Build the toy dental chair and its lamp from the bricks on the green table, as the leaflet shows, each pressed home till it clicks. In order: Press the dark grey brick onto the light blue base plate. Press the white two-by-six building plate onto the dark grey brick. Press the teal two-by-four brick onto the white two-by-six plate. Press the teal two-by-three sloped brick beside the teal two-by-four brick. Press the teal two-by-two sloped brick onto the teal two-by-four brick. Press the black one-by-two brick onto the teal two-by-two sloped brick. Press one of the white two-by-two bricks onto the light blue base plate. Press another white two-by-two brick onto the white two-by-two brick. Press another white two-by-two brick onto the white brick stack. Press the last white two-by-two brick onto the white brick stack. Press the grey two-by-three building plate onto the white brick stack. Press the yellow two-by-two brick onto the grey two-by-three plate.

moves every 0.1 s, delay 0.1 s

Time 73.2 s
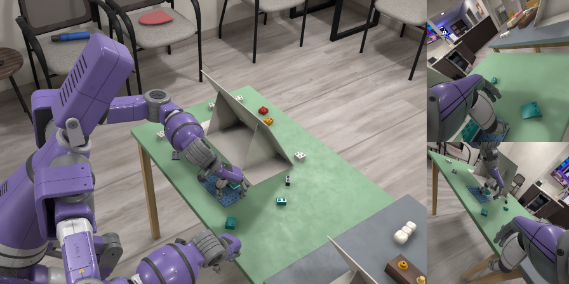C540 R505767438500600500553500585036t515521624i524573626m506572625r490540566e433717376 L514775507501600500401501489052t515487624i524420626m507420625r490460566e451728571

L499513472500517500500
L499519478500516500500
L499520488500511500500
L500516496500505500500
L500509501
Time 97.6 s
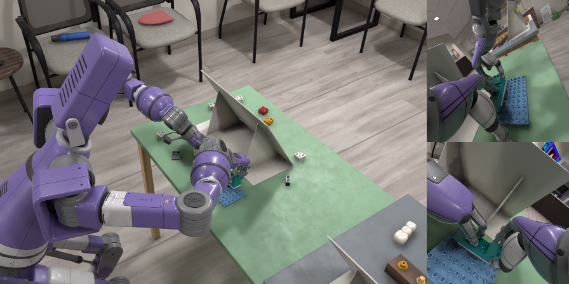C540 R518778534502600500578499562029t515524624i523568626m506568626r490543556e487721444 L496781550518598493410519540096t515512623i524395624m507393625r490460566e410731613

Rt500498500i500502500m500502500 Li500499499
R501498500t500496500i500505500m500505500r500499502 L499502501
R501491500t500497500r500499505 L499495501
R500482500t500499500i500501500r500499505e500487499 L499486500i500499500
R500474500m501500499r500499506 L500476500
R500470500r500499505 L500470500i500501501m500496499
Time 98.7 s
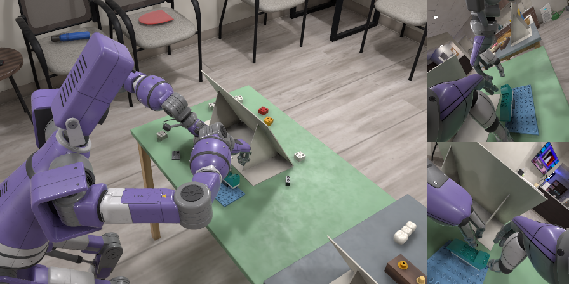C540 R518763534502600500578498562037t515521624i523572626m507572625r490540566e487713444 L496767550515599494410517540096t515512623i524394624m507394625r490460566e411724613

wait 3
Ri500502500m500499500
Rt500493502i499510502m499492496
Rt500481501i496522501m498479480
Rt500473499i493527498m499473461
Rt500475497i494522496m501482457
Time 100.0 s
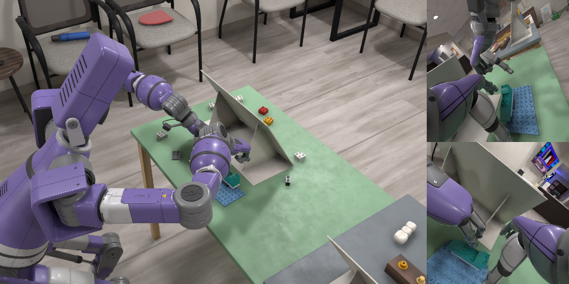C540 R518763534502600500578499562071t515488623i515605624m506543576r490540566e487713444 L496767550515599493410517540096t515512623i524394624m507394625r490460566e411724613

R503501486500494500500t500516501i500491501 L489500496500505501500e496495502
R506502474500489500500t500516501i500488501 L482500491501508502500
R508502463500485501500t500513500i500491499e493502463 L475500488502510503500
R509503457500483501500t500513500i500490499e489502457 L471500487502512504500
R510503457500482500500t500514500i500489500e488504461 L470500487502513504500
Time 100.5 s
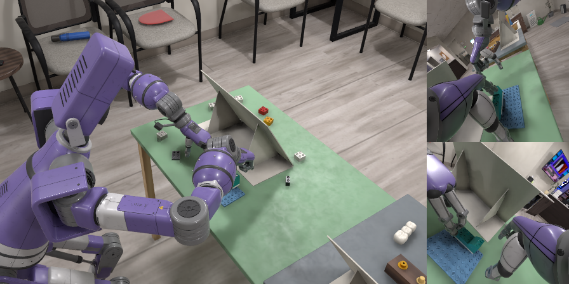C540 R521764521502600500565499576044t515508624i515590625m506543575r490540566e485714432 L486767546511599494415513552096t515512623i524395624m507394625r490460566e408723615

R510503457500482501500t500512500i500487500 L470500486502513503500
R510503457500482501500t500508500i500488500 L471500487502512503500
R510503456500481501500t500501500i500495500 L470500487502513503500
R510503457500482501500t500501500i500495500 L471500486502513503500
R510503456499482500500 L471500486503512504500
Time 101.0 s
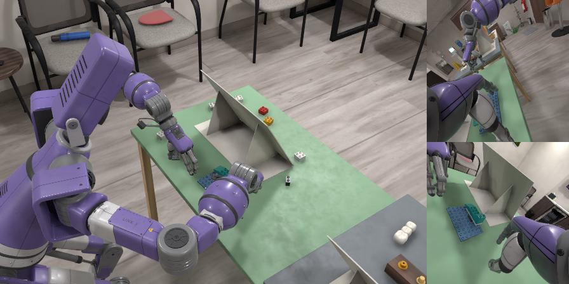C540 R527765496500600501535499594023t515521624i515575625m506543574r490540566e478718414 L469767539505600496430506572096t515512623i524395624m507394625r490460566e404721616

R509503457499481500500t501512498i501487498m500500498r500500498e493503488 L473500488503511503500e500494499
R509503457499482500500t500501500i500498500m501500500r500499500 L477500489502510502500
R509503461499484500500t501509498i501491498m500500499r500500499 L483500493501508502500
R508503469500486501500t500495501i499505501m500500501r500500501 L490501496501505502500
R505502477500490501500 L496501498
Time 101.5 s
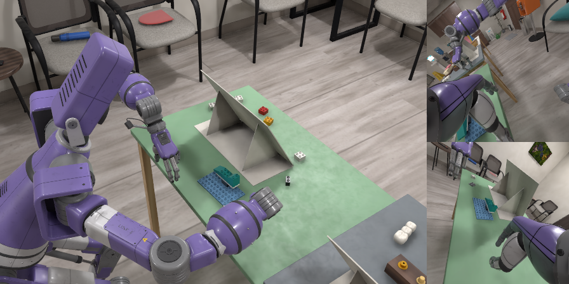C540 R532767474500600501503499600011t516528623i516565624m506543573r490540565e474721407 L457767533500600500444500583096t515512623i524395624m507394625r490460566e404720616

R503501487499494500500t499494501r500500501 L499500499
hold
hold
R500500500
hold
B503500503
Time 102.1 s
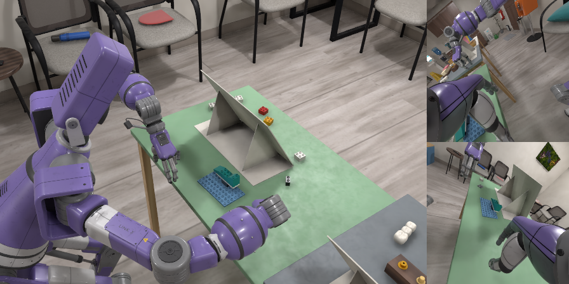C540 R533767469500600500496500600020t515522624i515571625m506543574r490540566e474722408 L456767533500600500445500583096t515512623i524395624m507394625r490460566e404720616

B513501510
B527503519
B540505529
B550507536
B556508540
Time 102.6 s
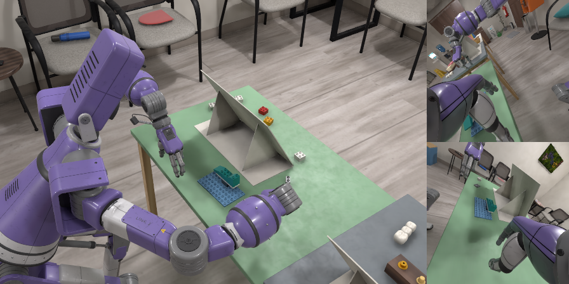C540 R543767482500600500490500600020t515522624i515571625m506543574r490540566e488722418 L463767542500600500440500580096t515512623i524395624m507394625r490460566e407720622

B558508542
B557508542
B551507538
B542506531
B530504522
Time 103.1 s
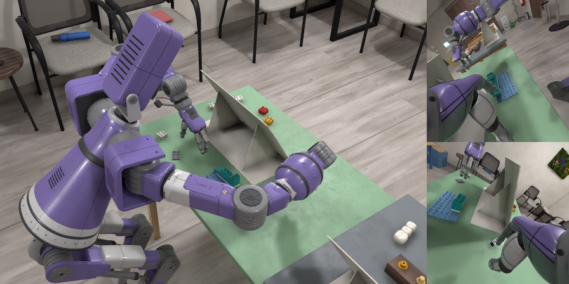C540 R570768524500600500475500597020t515522624i515571625m506543574r490540566e525722452 L482768571500600500429500570096t515512623i524395624m507394625r490460566e413720641

B517502513
hold
hold
hold
hold
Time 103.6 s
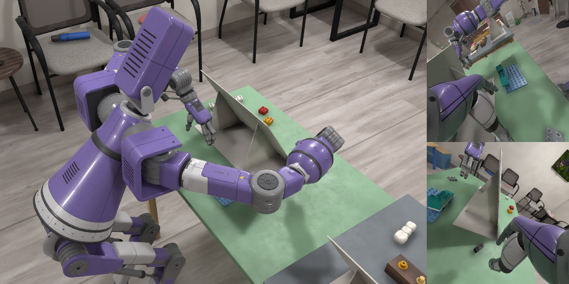C540 R575767536500600500471500596020t515522624i515571625m506543574r490540566e535722463 L486767579500600500426500567096t515512623i524395624m507394625r490460566e414720646

hold
hold
hold
R499501500501495497500
R498502501502490494500
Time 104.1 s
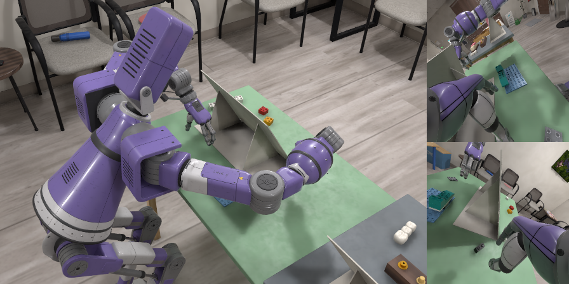C540 R575767536501600500470500595020t515522624i515571625m506543574r490540566e534722462 L486767579500600500426500567096t515512623i524395624m507394625r490460566e414720646

R497502501503489494500
R497503501503489494500
R498503500503489494500
R498503500503489494500
R497503500503489494500
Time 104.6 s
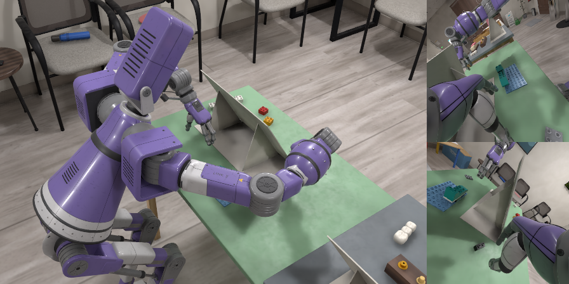C540 R575769537512599507450500587020t515522624i515571625m506543574r490540566e534723461 L486767579500600500426500567096t515512623i524395624m507394625r490460566e414720646

R497503501504489494500
R498503501504489495500
R498503501504489495500
R497504500505489495500
R497504500505489495500
